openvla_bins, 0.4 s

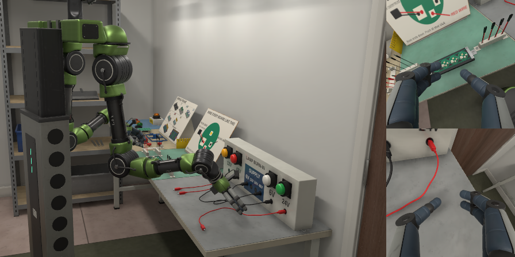R 181 304 1484, 62 77 -16, -7 -15 -99, 35, tips 0 -27 145, 12 25 146, -12 26 146. L -282 76 2150, 72 61 33, -6 53 -85, 35, tips 0 27 146, 12 -26 146, -12 -26 146. Base. Camera 692, 3 -97 -22

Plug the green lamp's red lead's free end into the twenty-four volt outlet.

67 133 126 119 221 140 72 128 128 128 128 128 128 128 128 128 128 128 128 128 128 128 72 128 128 128 128 128 128 128 128 128 128 128 128
